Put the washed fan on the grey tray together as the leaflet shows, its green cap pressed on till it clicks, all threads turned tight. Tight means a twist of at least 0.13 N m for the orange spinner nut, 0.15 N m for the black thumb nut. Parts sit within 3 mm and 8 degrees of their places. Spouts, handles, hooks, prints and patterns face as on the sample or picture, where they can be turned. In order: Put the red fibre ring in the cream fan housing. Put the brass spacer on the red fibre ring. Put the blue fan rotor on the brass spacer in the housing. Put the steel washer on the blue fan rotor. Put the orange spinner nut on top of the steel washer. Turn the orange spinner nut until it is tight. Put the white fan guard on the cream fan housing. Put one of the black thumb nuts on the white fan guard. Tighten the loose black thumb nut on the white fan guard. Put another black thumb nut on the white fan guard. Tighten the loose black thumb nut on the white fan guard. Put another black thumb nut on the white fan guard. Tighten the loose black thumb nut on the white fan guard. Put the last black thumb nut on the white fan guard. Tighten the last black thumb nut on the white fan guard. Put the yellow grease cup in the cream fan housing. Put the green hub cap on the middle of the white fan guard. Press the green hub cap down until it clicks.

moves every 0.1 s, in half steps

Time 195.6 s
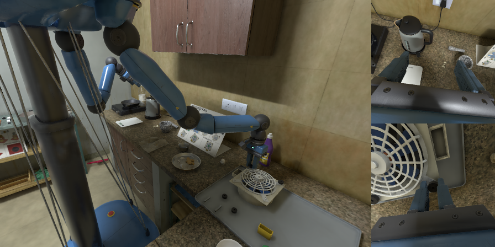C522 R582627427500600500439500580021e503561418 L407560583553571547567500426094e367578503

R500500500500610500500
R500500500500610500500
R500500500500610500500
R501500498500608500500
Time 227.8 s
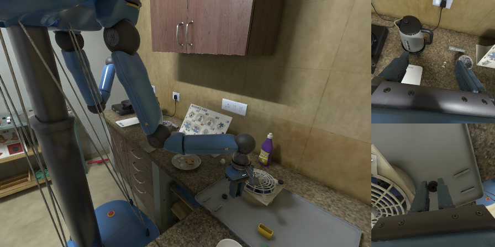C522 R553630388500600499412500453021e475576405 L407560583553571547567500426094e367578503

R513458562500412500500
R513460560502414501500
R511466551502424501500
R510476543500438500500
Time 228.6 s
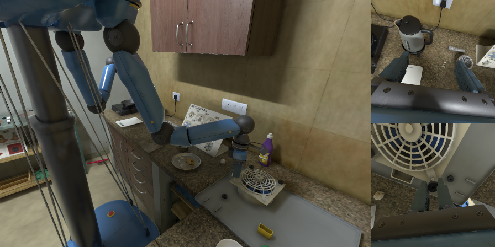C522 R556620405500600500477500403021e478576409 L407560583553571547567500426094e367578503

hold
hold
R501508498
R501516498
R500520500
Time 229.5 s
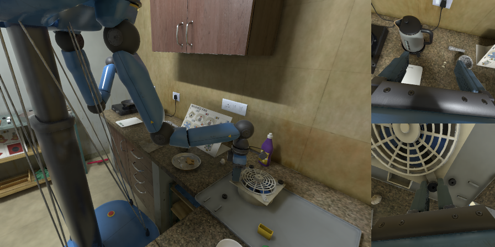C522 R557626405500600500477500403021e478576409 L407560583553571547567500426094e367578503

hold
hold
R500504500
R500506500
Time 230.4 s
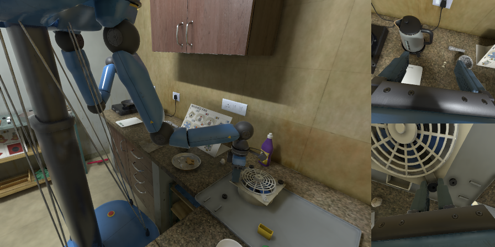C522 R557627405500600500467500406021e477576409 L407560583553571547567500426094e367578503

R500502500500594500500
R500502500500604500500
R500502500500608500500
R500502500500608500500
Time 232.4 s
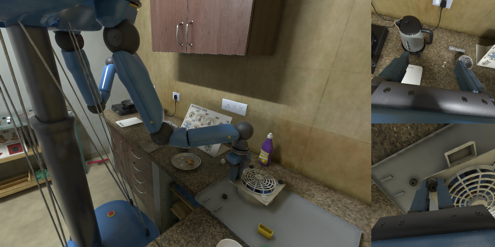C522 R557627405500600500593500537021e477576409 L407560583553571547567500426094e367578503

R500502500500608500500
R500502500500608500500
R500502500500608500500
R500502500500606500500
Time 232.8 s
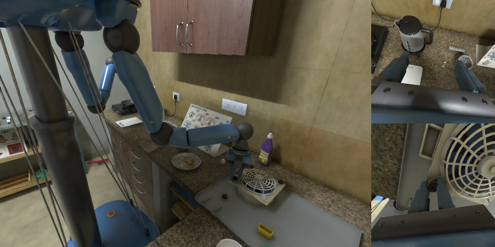C522 R557627405500600500591500458021e477576409 L407560583553571547567500426094e367578503

R500502500500608500500
R500502500500606500500
R500502500500600500500
R500502500500588500500
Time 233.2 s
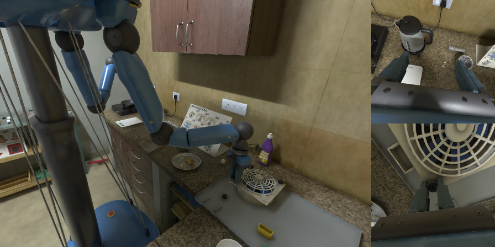C522 R557627405500600500535500406021e477576409 L407560583553571547567500426094e367578503

R500502500500552500500
R500502500500518500500
hold
hold
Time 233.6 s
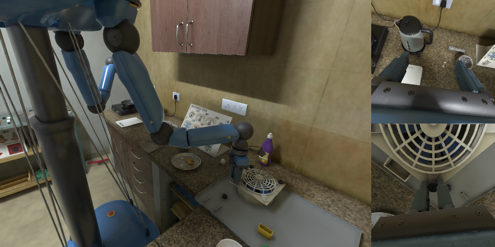C522 R557627405500600500512500401021e477576409 L407560583553571547567500426094e367578503

R500502500500500500505
hold
hold
hold
hold
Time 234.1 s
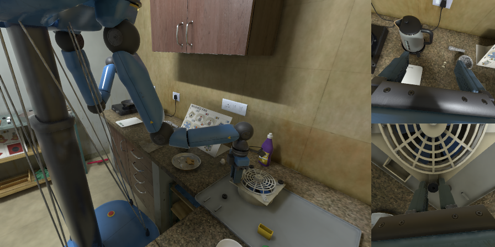C522 R557627405500600500512500401026e477576409 L407560583553571547567500426094e367578503

hold
R500490500
R500474500
R500472500500480500500
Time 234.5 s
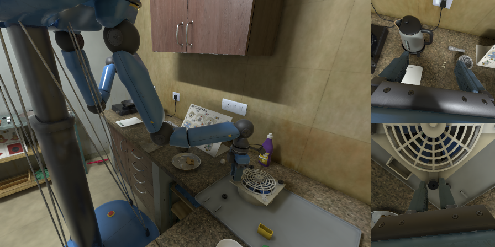C522 R557624405500600500514500401026e477576409 L407560583553571547567500426094e367578503

R500486500500442500500
R500498500500414500500
R500500500500400500500
R500500500500394500500
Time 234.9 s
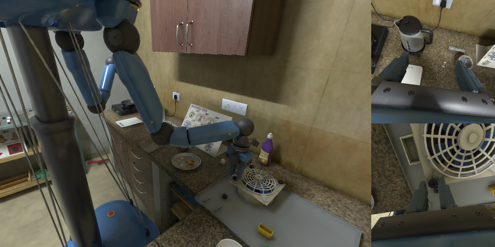C522 R557623405500600500564500423026e478576409 L407560583553571547567500426094e367578503

R498500499500392500500
R498500499500390500500
R500500500500390500500
R500500500500390500500
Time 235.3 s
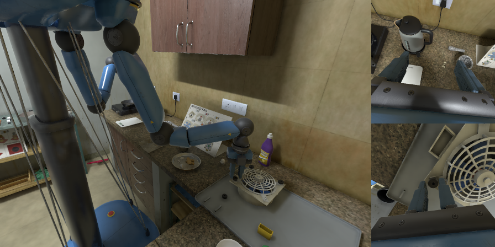C522 R557623405500600500600500506026e477576409 L407560583553571547567500426094e367578503

R500500500500390500500
R500500500500392500500
R500500500500392500500
R500500500500392500500
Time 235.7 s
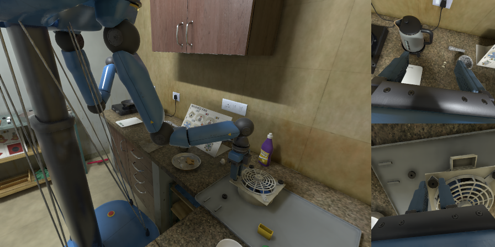C522 R557623405500600500563500577026e477576409 L407560583553571547567500426094e367578503

R500498500500390500500
R501498498500390500500
R501500498500392500500
R500500500500390500500
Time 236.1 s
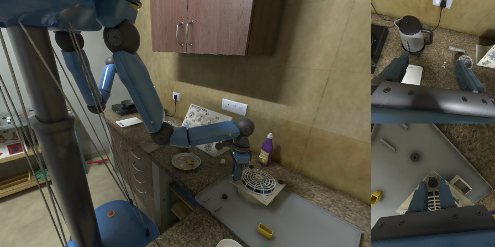C522 R557623404500600500486500599026e478576409 L407560583553571547567500426094e367578503

R500500500498390499500
R500500500498392499500
R497500500499392502500
R498498499499390502500
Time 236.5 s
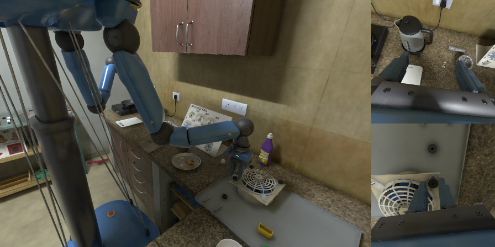C522 R557623405500600500424500565026e478576409 L407560583553571547567500426094e367578503

R500498500500390500500
R500500500500392500500
R500500500500392500500
R500500500500392500500
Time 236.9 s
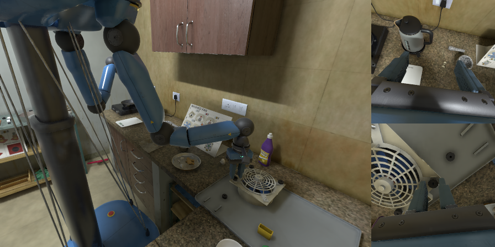C522 R557623404500600500403500477026e478576409 L407560583553571547567500426094e367578503

R500500500500392500500
R500500500500394500500
R500500500500402500500
R500506500500428500500
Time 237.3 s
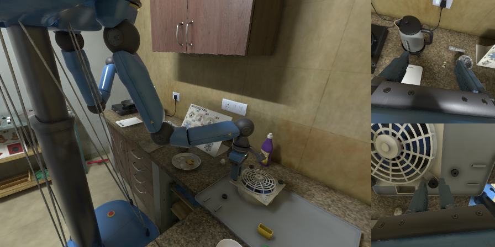C522 R557623405500600500444500417026e478576409 L407560583553571547567500426094e367578503

R500522500500466500500
R500524500500492500492
R498512499
hold
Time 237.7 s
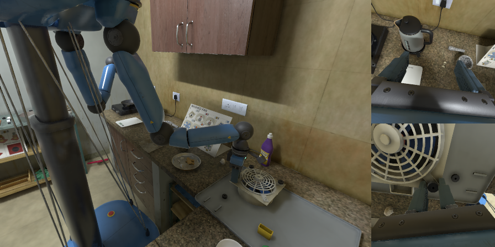C522 R557627404500600500451500413022e477576409 L407560583553571547567500426094e367578503

hold
hold
hold
R500498500500520500500
R500498500500556500500
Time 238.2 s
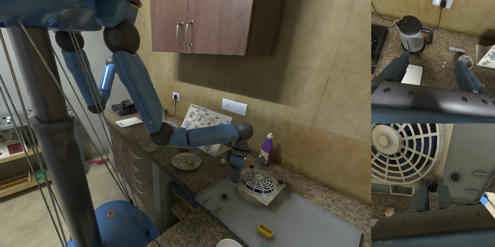C522 R557627404500600500450500414021e477576409 L407560583553571547567500426094e367578503

R500498500500586500500
R500498500500602500500
R500498500500608500500
R500498500500608500500
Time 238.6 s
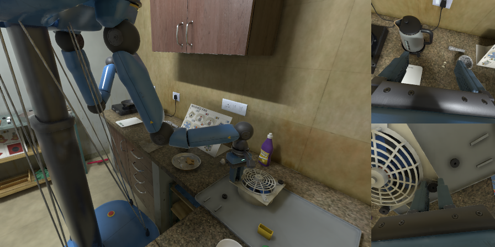C522 R557627404500600500404500473021e477576409 L407560583553571547567500426094e367578503

R500498500500608500500
R500498500500610500500
R500498500500610500500
R500498500500608500500
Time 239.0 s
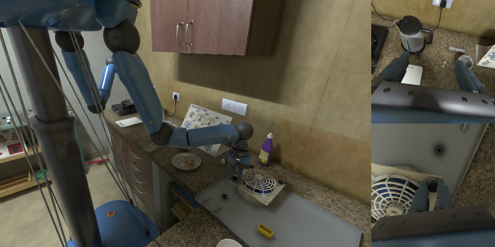C522 R557627404500600500415500553021e477576409 L407560583553571547567500426094e367578503

R500498500500608500500
R500498500500610500500
R500498500500610500500
R500498500500610500500
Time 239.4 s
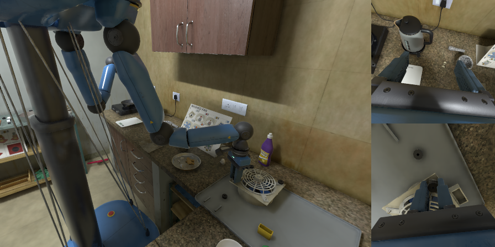C522 R557627404500600500481500598021e477576409 L407560583553571547567500426094e367578503

R500498500500608500500
R500498500501608498500
R500498500501610498500
R500498500500610500500
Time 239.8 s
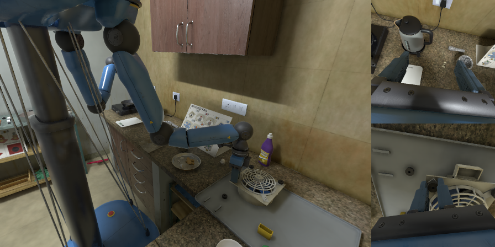C522 R557627405500600500559500581021e477576409 L407560583553571547567500426094e367578503

R500498500500610500500
R500498500500608500500
R500498500500608500500
R500498500500610500500
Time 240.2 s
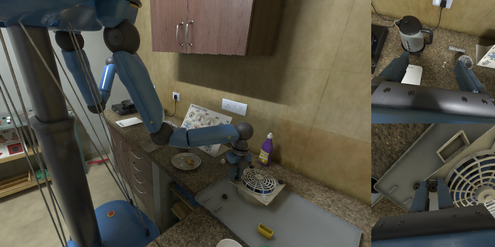C522 R557627405500600500598500521021e477576409 L407560583553571547567500426094e367578503

R500498500500610500500
R500498500500610500500
R500498500498608499500
R500498500498610499500
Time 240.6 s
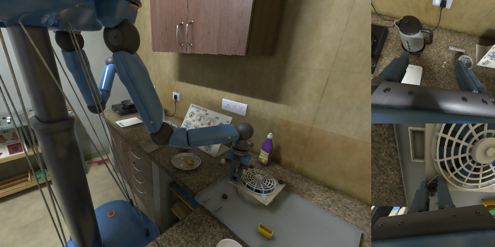C522 R557627405500600500575500434021e477576409 L407560583553571547567500426094e367578503

R500498500501606498500
R500498500501598498500
R500498500500572500500
R500498500500534500500
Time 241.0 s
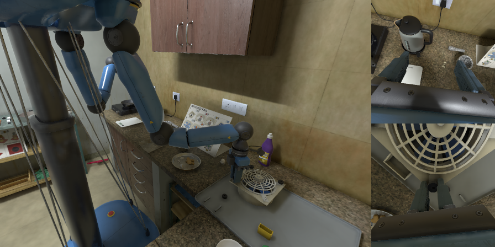C522 R557627405500600500520500402021e477576409 L407560583553571547567500426094e367578503

hold
hold
R500498500500498500510
R500498500500500500505
R500498500500500500500
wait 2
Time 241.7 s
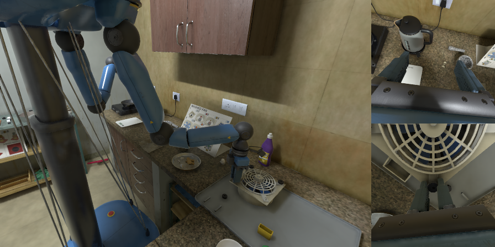C522 R557627404500600500512500401021e477576409 L407560583553571547567500426094e367578503

hold
hold
hold
R498498499
R498486499
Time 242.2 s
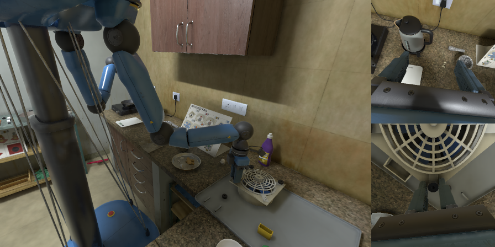C522 R557627404500600500512500401026e477576409 L407560583553571547567500426094e367578503

R500474500500494500500
R500478500500462500500
R500492500500426500500
R500500500500404500500
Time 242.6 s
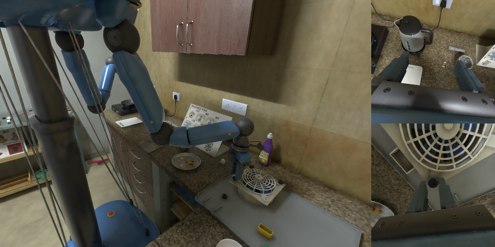C522 R557623404500600500532500405026e477576409 L407560583553571547567500426094e367578503

R500500500500396500500
R500500500500392500500
R500500500499390502500
R498500499499392502500
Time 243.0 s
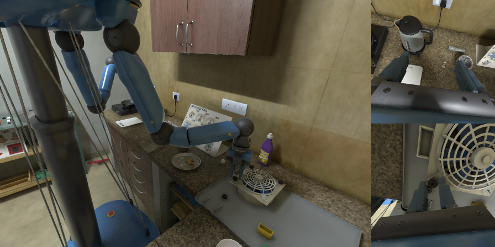C522 R557623404500600500594500466026e478576409 L407560583553571547567500426094e367578503

R500498500500392500500
R500500500500390500500
R500500500500390500500
R500500500500390500500
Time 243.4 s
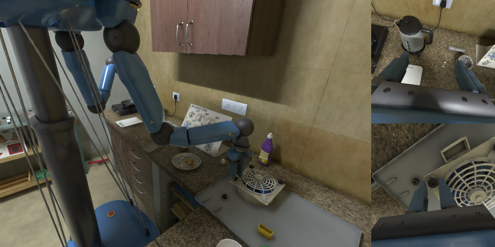C522 R557623404500600500589500546026e478576409 L407560583553571547567500426094e367578503

R500500500500392500500
R498500499500392500500
R498498499500390500500
R500498500499390502500
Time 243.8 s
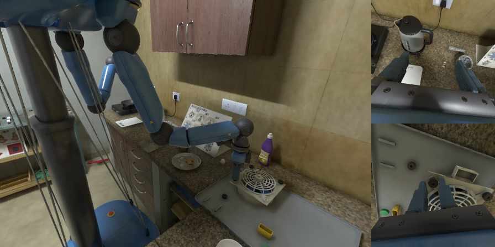C522 R557623404501600500527500596026e477576409 L407560583553571547567500426094e367578503

R500500500499392502500
R500500500500392500500
R500500500500390500500
R500500500500390500500
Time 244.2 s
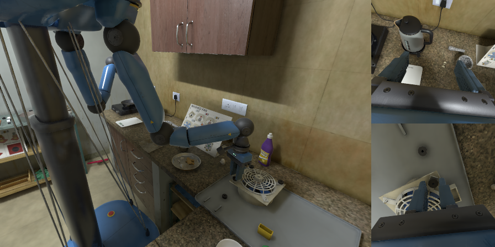C522 R557623404500600500447500585026e477576409 L407560583553571547567500426094e367578503

R500498500500392500500
R500498500500392500500
R500500500500390500500
R500500500500390500500
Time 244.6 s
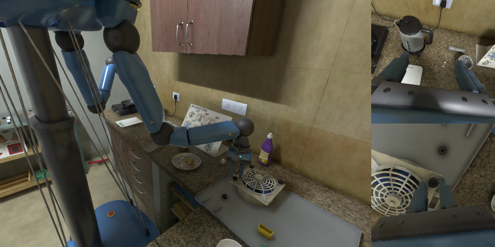C522 R557623404500600500402500518026e478576409 L407560583553571547567500426094e367578503

R500500500500390500500
R500500500500390500500
R500500500500392500500
R500498500498400499500
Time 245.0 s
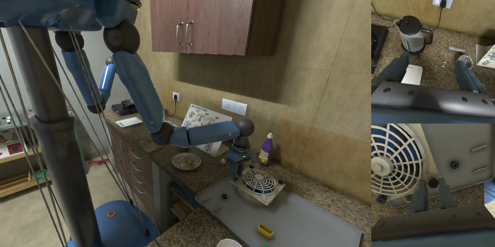C522 R557623405500600500420500440026e478576409 L407560583553571547567500426094e367578503

R500502500498412499500
R498516499500446500500
R498526499
R500520500
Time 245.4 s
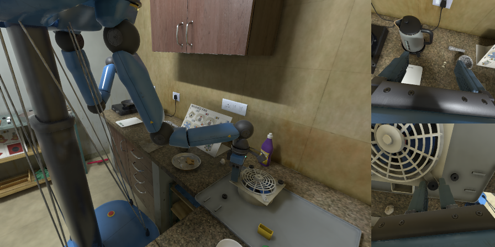C522 R557626404500600500452500413026e477576409 L407560583553571547567500426094e367578503

hold
R500498500500500500500
R500498500500500500492
hold
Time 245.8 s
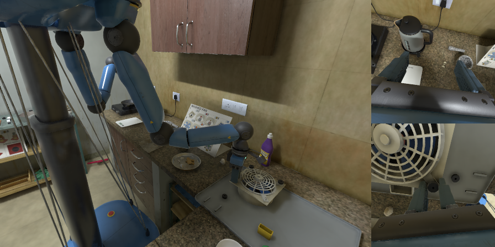C522 R557627404500600500451500413026e477576409 L407560583553571547567500426094e367578503

hold
hold
R500498500500506500500
R500498500500538500500
